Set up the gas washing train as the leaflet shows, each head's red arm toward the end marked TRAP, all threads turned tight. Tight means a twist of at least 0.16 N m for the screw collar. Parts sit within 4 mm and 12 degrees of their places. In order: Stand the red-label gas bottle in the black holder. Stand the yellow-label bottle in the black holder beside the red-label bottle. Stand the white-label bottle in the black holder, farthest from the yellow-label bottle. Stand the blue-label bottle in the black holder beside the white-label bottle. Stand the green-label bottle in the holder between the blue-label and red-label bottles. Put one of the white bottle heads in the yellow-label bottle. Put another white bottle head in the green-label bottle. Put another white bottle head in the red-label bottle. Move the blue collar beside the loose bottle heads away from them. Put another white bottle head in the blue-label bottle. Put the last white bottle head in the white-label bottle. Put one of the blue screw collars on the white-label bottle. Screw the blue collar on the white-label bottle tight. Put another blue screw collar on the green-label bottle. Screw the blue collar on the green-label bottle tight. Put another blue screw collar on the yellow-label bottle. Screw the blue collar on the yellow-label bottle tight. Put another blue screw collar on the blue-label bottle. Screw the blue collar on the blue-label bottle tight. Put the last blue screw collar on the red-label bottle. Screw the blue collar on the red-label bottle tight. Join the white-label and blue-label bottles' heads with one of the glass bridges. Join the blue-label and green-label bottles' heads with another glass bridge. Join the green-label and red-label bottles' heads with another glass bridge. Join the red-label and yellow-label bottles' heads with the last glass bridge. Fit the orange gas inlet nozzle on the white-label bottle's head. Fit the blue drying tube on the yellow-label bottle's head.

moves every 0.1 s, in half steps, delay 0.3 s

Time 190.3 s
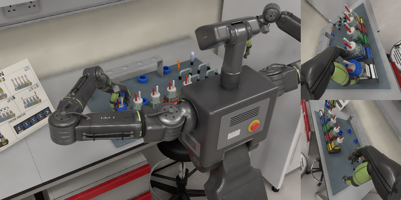C537 R592689580500600500403500524052t515513625i524580625m506580626r490540565l479539559e677675550 L465723534500600500428500431046t516485625i524423626m506423625r490458557l478458552e434673445

L503500499500616500500e509496607
L501500498500616500500e517484604
L501500498500614500500
L501500498499614502500e525488586
L501500498499616502500e531456573
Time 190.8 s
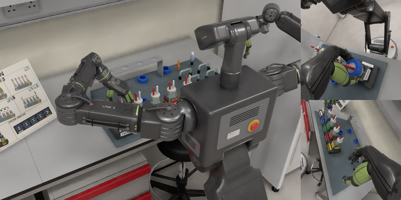C537 R591690580500600500403500524052t515513625i524580625m506580626r490540565l479539559e677675550 L465723534501600501404501526046t516485625i524423626m506423625r490458556l478458551e434675469

L499500497499614502500e538426563
L497500497499608502500e533438545
L497498497499568502500t496468491i499517496m500516495r500499499l500500499
L497498497499526502500
Lt490468491i499518496
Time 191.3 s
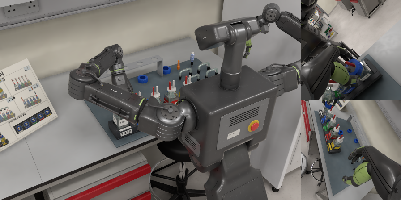C537 R592690580500600500403500524052t515513625i524580625m506580626r490540565l479539559e677675550 L465723534502600500476500597046t521484624i523423626m506424625r490458556l478458551e441665489

hold
Lt492476495i500514498m501511497
Lt497492499i500505499m501504499
Lt500501500i500499500m500499500
Lt500503500i500497500m500497500
Lt500505500i500495500m500495500
Lt496516500i500483500m501483500r500502504l501502502
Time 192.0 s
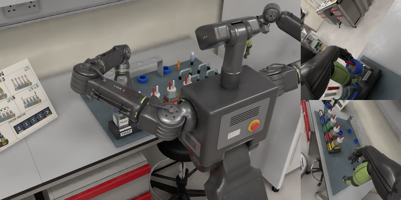C537 R592690580500600500403500524052t515513625i524580625m506580626r490540565l479539559e677675550 L465723534502600500495500600046t524484624i523422625m505424625r490457556l478458551e443662492

Lt493515500i500485500m501483500r500501503l501502505
Lt493510500i500491500m501489500r500502507l500501504
Lt495502500r500501504l500501503
Ll500500503
L499492497r500500502l500500503
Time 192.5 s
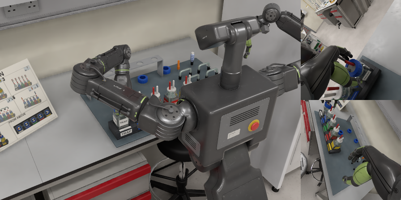C537 R592690580500600500403500524052t515513625i524580625m506580626r490540565l479539559e677675550 L465723534501600500496500600076t521499625i523407626m506408626r490459558l479460553e443662493

L499462497t499499500r500500502l500499503e511462496
L500430500500496500500r500500502l501500502e516444494
L506416516501478503500r500500502e520454504
L516424533499458502500r500500502e526464520
L523456552500438500500e527480534
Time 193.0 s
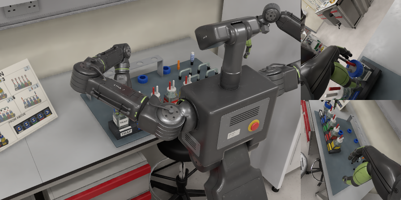C537 R592690580500600500403500524052t515513625i524580625m506580626r490540565l479539559e677675550 L465720534502600500496500600080t516501625i523405626m506405626r490460564l478460558e444658492

L527486562500426500500e523498537
L528500565500422500500e515516535
L530500566502420501500e510518526
L531500564502420501500e508512521
L531500564502420501500e502518516
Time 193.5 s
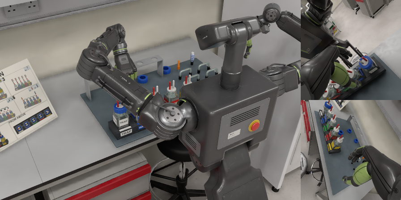C537 R592690580500600500403500524052t515513625i524580625m506580626r490540565l479539559e677675550 L470705545501600500454501589080t515500625i523405626m506405626r490460566l479461559e451650498

L532504567502420501500e493532510
L532508567502420501500e487544505
L530518566502418501500e486540502
L529534563502420501500e490524498
L525564557503430499500e492522499
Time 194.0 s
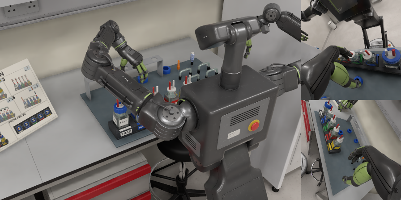C537 R592689580500600500403500524052t515513625i524580625m506580626r490540565l479539559e677675550 L478705564500600500406500534080t515500625i523405626m506405626r490460566l479461559e452656503

L522596545503444499500e492534503
L514620524503466499500e492550508
L506628507503486499500e494562508
L501618498e498562510
L501592494e500550509
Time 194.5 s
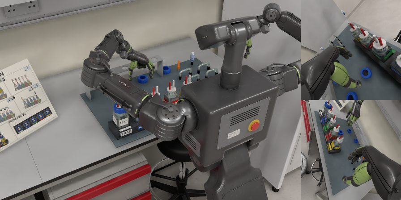C537 R592689580500600500403500524052t515513625i524580625m506580626r490540565l479539559e677675549 L486718581501600499405500468080t515500625i523405626m506405626r490460566l479461559e450664504

L501552494
hold
hold
hold
hold
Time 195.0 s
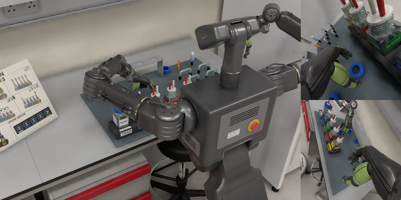C537 R592690580500600500403500524052t515513625i524580625m506580626r490540565l479539559e677675550 L486745582501600500408501462080t515500625i523405626m506405626r490460566l479461559e449677506

hold
hold
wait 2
L499512497t500496500i500503500m500504500
L498528499501502503500
L499534497t500496500i500503500m500504500
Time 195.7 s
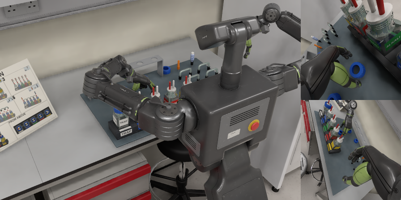C537 R592690580500600500403500524052t515513625i524580625m506580626r490540565l479539559e677675550 L486745582501600500408501462080t515500625i523405626m506405626r490460566l479461559e449677506

L501530498t500496500i500503500m500505500
L501518498i500503500m500505500
Lt500496500i500503500m500505500
Lt500496500i501503500m500505500
L500498496i501503500m500505500
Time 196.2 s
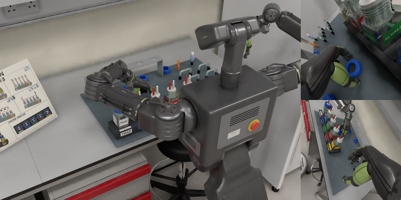C537 R592690580500600500403500524052t515513625i524580625m506580626r490540565l479539559e677675550 L486753583500600500407500463069t515495625i523410626m506412626r490460566l479461559e450681507

Lt500497500i500503500m500505500
Lt500496500i500504500m500505500
Li500504500m500506500
Lt499496500i500504500m500506500
L499498497t499496500i500505500m500502500
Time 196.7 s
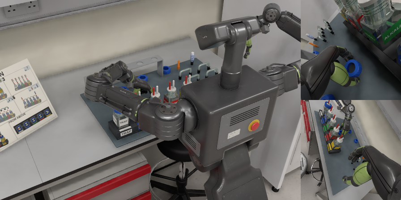C537 R592690580500600500403500524052t515513625i524580625m506580626r490540565l479539559e677675550 L486753583500600500407500463058t516490625i524414626m506419626r490460566l479461559e450682507

Lt500501500
Li500505500
L499492497i500505500
L499462497i500506500e500476500
L499426497i500506500e497456497
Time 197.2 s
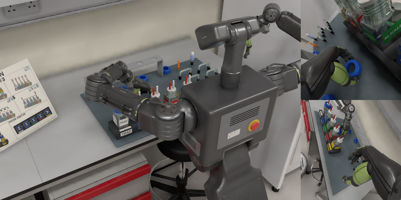C537 R592690580500600500403500524052t515513625i524580625m506580626r490540565l479539559e677675550 L486753583500600500407500463052t515488625i524421626m506422626r490460566l479461559e450682507

L499392497t500495499i500502499m500503499e497442492
L499376497500498500500t500488499i499503499m500505498r500500498l500500498e499438488
L499368497500496500500t501483498i499505498m500507498r500500497e503434488
L503374493498490499500i499507499l501500497e505432485
L509392480498464499500t501484499i499509499m500508499r500500497
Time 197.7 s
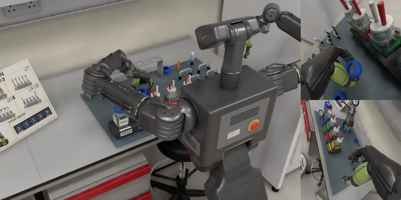C537 R592690580500600500403500524052t515513625i524580625m506580626r490540565l479539559e677675549 L486735583500600501407500463050t515490624i524425626m506425625r490460566l479461559e449673505

L515418467500436500500m500508498r500500497l501500498
L517448462500422500500r500500497l500500498e497410427
L520468461500420500500e521398437
L520480461500422500500t501484498r500500497l500500498e548388451
L521488463500424500500
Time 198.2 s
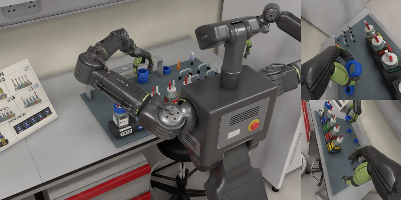C537 R592690580500600500403500524052t515513625i524580625m506580626r490540565l479539559e677675550 L489707578500600500425500433048t515488625i524426626m506425625r490460561l479460555e448653495

L520492465500424500500r500499497l500499498
L515494467500430500500e625394490
L511496470500440500500e595434494
L510498474500448500500r499499499l500499499e566462499
L509498475500450500500e552474501
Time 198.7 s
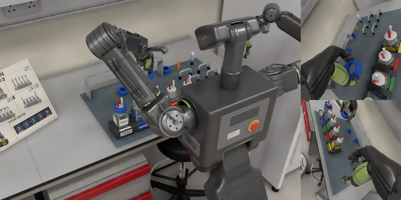C537 R592690580500600500403500524052t515513625i524580625m506580626r490540565l479539559e677675550 L495704569500600500487500401047t515488625i524426626m506425625r490459557l479460552e465622483

L513498471500438500500e544482504
L521498463502418501500r500498499e535492515
L524500460502414501500e520504529
L519508467502430501500e507512538
L511510476500454500500e502514534
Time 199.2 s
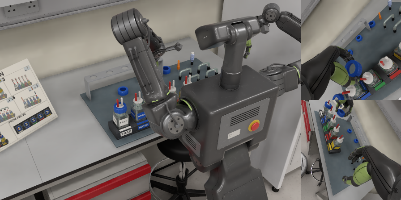C537 R592690580500600500403500524052t515513625i524580625m506580626r490540565l479539559e677675550 L498704561500600500542500409047t515488625i524426626m506425625r490458556l478459551e484610482

L503506488498478499500e501508518
hold
hold
hold
hold
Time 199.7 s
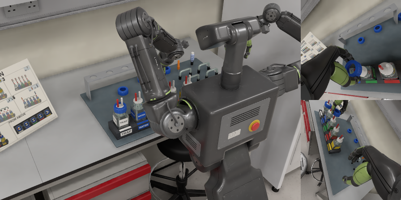C537 R592690580500600500403500524052t515513625i524580625m506580626r490540565l479539559e677675550 L502705555500600500578501437047t515488625i524426626m506425625r490457556l478459551e486612489

hold
L501498498
hold
hold
L500500496
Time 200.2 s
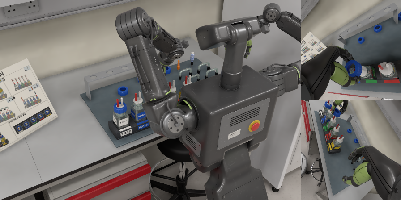C537 R592690580500600500403500524052t515513625i524580625m506580626r490540565l479539559e677675550 L502705555500600500578500437047t515488625i524426626m506425625r490457556l478459551e486612489

hold
hold
L500512500e491510516
L500532500e479524532
L500552500e468538547
L500562500e463550554
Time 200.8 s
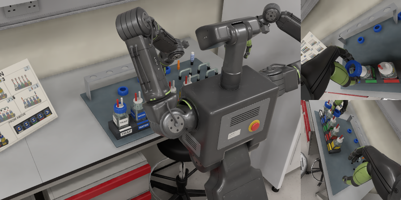C537 R592690580500600500403500524052t515513625i524580625m506580626r490540565l479539559e677675550 L502706555500600500578500437047t515488625i524426626m506425625r490457556l478459551e487612489

L499554497e464550547
L500540496500506500500e461546533
L502522496501544498500e438540497
L504510495501588498500e412536457
L505504493499608497500e395550436
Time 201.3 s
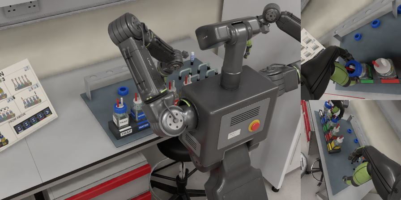C537 R592690580500600500403500524052t515513625i524580625m506580626r490540565l479539559e677675550 L502719556500600500578500437047t515488625i524426626m506425625r490457556l478459551e478622500

L505504493499610497500e407550433
L502504495501592498500e440532443
L502504495500570500500
L505504493498558499500
L505504493499556497500
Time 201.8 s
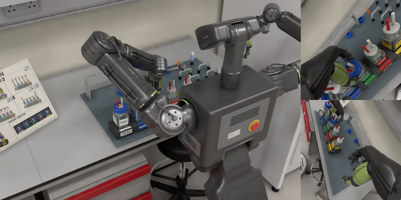C537 R591689580500600500403500524052t515513625i524580625m506580626r490540565l479539559e677675550 L503721556500600500516500401047t515488624i524425626m506425625r490457556l478459551e456634490

L502504495501554498500e486516492
L502502496501550498500e462550492
L502502495501550498500e448582494
L502504495501550498500e449596497
L502504496499552497500e461598505
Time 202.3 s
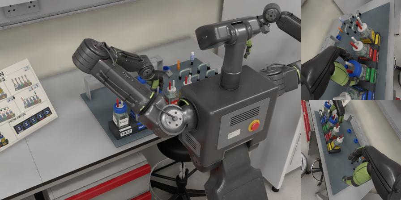C537 R592690580500600500403500524052t515513625i524580625m506580626r490540565l479539559e677675550 L503721556499600500459500409047t514488624i524426626m506425625r490457556l478459551e451636483

L504502495498566499500e469612517
L504502495500582500500t503484498m500506499e483614534
L502504496499594497500
L502504495499606497500
L502502495499614497500
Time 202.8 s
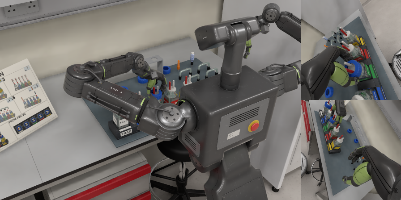C537 R592690580500600500403500524052t515513625i524580625m506580626r490540565l479539559e677675550 L503721556499600500420499440047t514489624i523427626m506426625r490457556l478459551e440661484

L502502495499616497500e551518588
L502502495499616497500t499483499i500507499
L502502495500616500500e565494581
L500502496500616500500e568484574
L500502496498618499500e570466564
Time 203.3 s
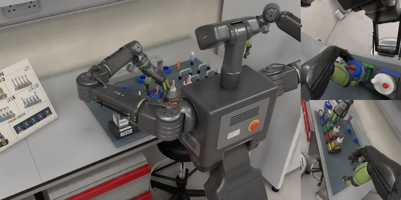C537 R592690580500600500403500524052t515513625i524580625m506580626r490540565l479539559e677675550 L503722555500600500405500532047t517489624i524427626m506427625r490457556l478459551e446675502

L499502497498616499500e566450549
L498502499498616499500e564442539
L499502497497594501500t498484498
L501502498497548501500
hold
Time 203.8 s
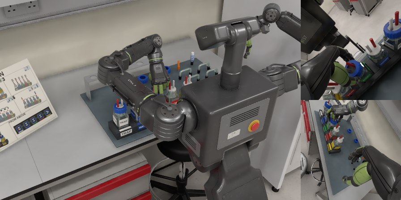C537 R592690580500600500403500524052t515513625i524580625m506580626r490540565l479539559e677675550 L502722555500600501483499599047t517488625i524426626m506426625r490457556l478459551e463668519

L501502498501504498500
Le505494502
L502502496500500500500
L503502497
hold
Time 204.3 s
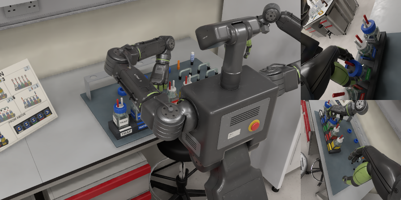C537 R592690580500600500403500524052t515513625i524580625m506580626r490540565l479539559e677675550 L502722555500600500526500597047t516488624i525426626m506425625r490457556l478459551e468663522

Lt499491499i499505499m500504499
Lt500499500i500501500m500501500
Lt500502500i500498500m500498500
Lt500504500i500496500m500496500
Lt500506500i500489500m500491500r500501502l500501502
Lt499504500i499490499r500502504
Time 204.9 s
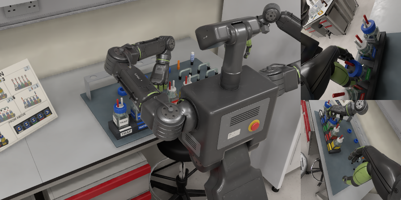C537 R592690580500600500403500524052t515513625i524580625m506580626r490540565l479539559e677675550 L502722555499600500526500597049t516489624i525425626m506425625r490457556l478459551e469663522

Lt499499500i499494499r500503505l501502505
Li499500500r500501506l500501503
L499496497500480500500
L499494497500438500500r500500504l500500502e483504488
L499492497500406500500t500499500
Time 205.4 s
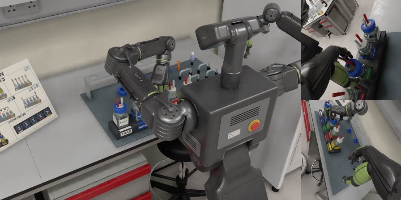C537 R592690580500600500403500524052t515513625i524580625m506580626r490540565l479539559e677675550 L503723555500600500526500597063t515493624i524414625m506416625r490460560l478460555e469663522

L499490497502394501500r500500502e456500465
L499490497502392501500r500500501l501500502e450496456
L500492496501394498500e444494444
L500492496501394498500e441492435
L502492496502392501500l500500501e445484427
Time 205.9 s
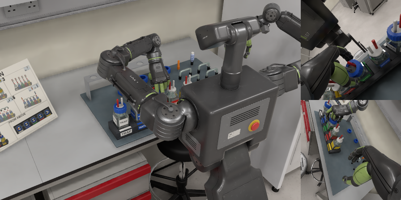C537 R592689580500600500403500524052t515513625i524580625m506580626r490540565l479539559e677675550 L503721555499600500457500590060t515491624i523415626m506416625r490460565l478461557e462663517

L501494498502392501500e448484420
L501494498503394499500e458474418
L499496497503394499500
L500496496502392501500e486444428
L500496496502396501500e508420442
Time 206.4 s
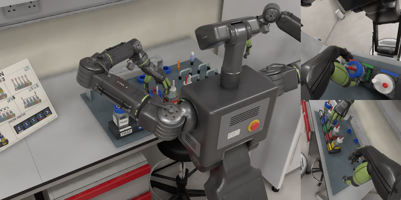C537 R592690580500600500403500524052t515513625i524580625m506580626r490540565l479539559e677675550 L503720555499600499401499511060t515491624i523415626m506416625r490460566l479461559e448660499

L501498498503406499500e540396465
L503500497503416499500
L502498496502436501500
L497496497500458500500e573424508
L497500497499470502500e537466505
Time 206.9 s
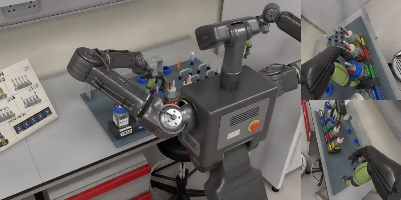C537 R592690580500600500403500524052t515513625i524580625m506580626r490540565l479539559e677675550 L503720555500600499433500426060t515491624i523415626m506416625r490460566l479461559e447642483

L497500497500472500500e520484504
L497500497500472500500e517486505
L499498497500472500500
L503498497500472500500
L503500499500462500500e465534504
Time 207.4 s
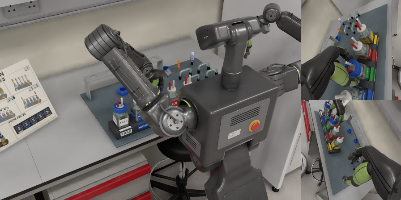C537 R592690580500600500403500524052t515513625i524580625m506580626r490540565l479539559e677675550 L503720555501600500464500407060t515491624i523415626m506416625r490460566l479461559e463624484

L501502498500438500500e456554520
L498502499502418501500e477550542
L497502501501406503500e517526565
L500504500499396502500
L503506499499392502500e577488582
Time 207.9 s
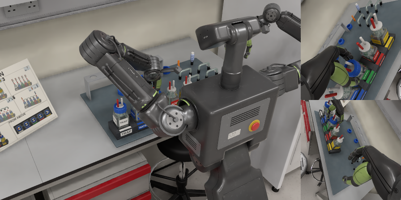C537 R592689580500600500403500524052t515513625i524580625m506580626r490540565l479539559e677675550 L503721555501600499507499400060t515491624i523415626m506416625r490460566l479461559e458629486

L503506497499398502500e566508577
L502504496499434502500e532520551
L498502495499474502500
Lm501501500
hold
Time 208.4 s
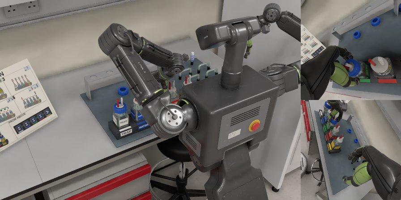C537 R592690581500600500403500524052t515513625i524580625m506580626r490540565l479539559e677675550 L504722556501600500583499445061t515491624i523415626m506415625r490460566l479461559e469633505

Lt500495500i500504500m500505500
Lt500488500i500511500m500512500
Lt500488500i500511500m500512500
Lt500501500i500499500m500499500
Lt500496499i500499499m500501499r500500499l500500499
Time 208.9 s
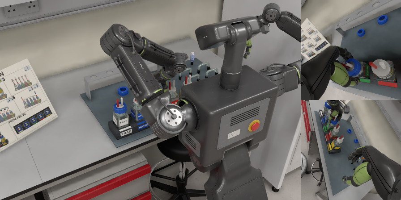C537 R592689580500600500403500524052t515513625i524580625m506580626r490540565l479539559e677675550 L503722556500600500586500450056t515488624i523418626m506418625r490460566l479461559e471634507

Lt501489498i499502499m500503498r500500497l501500497
L500500496500506500500t501487498i499505499m500506498
L498500495499544497500t501487498i499509499m500510498r500500497l501499497
L498498495499588497500r500500497l500500498
L498500490501608498500l500500498e417518422
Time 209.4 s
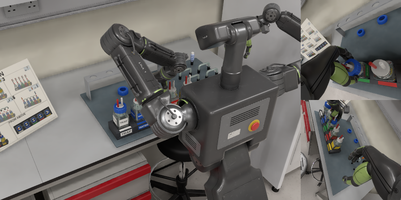C537 R592690580500600500403500524052t515513625i524580625m506580626r490540565l479539559e677675550 L503722556500600500586500449049t515483624i523420625m506420625r490460564l479461558e471634507

L496500489501612498500t500487498r500500497l500500498e422524415
L498500490499600497500t499487498m500508499l500499498e436526423
L499500493501586498500r500499497l500499498e456520441
L499500493499578497500e480500456
L498500495498568499500r500499498l500499498
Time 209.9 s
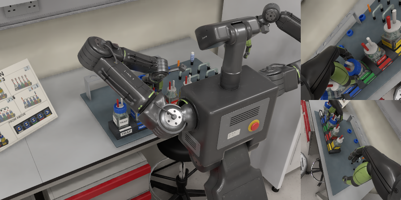C537 R591689580500600500403500524052t515513625i524580625m506580626r490540565l479539559e677675550 L502722555500600499519499402048t516483624i523421625m506421625r490460560l479460554e455638492

L497500497501558498500e484518482
L497500497501554498500e464554486
L497500497499554497500r499499499e454582491
L496500498498560499500e456602500
L496500498500568500500e467610511
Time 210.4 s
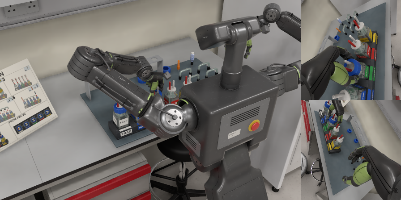C537 R592690580500600500403500524052t515513625i524580625m506580626r490540565l479539559e677675550 L502722555500600500456500410048t515483624i523421625m506421625r490459557l478459551e448640481

L496500498500574500500e481606524
L496500498500584500500e498594543
L496500498500600500500
L497500501501612498500
L499500502500616500500e547518591
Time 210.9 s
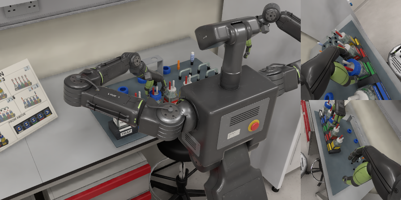C537 R592689580500600500403500524052t515513625i524580625m506580626r490540565l479539559e677675550 L501723555499600499412499453048t515484624i523421625m506421625r490458556l478458551e438667483

L499500502500614500500
L501500503500614500500e567486591
L501498503499616502500
L502498501501616503500e571468571
L502500501501614503500e570440555
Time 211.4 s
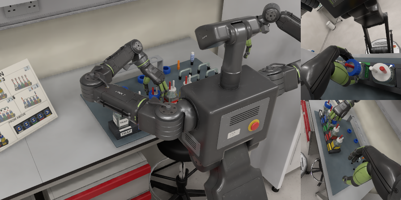C537 R592690580500600500403500524052t515513625i524580625m506580626r490540565l479539559e677675549 L501723555501600500414501552048t515484624i523422625m506421625r490458556l478458551e447678503

L500498500501614503500e567434545
L500498500499584502500
L498498499499538502500
L496498498501510503500
hold
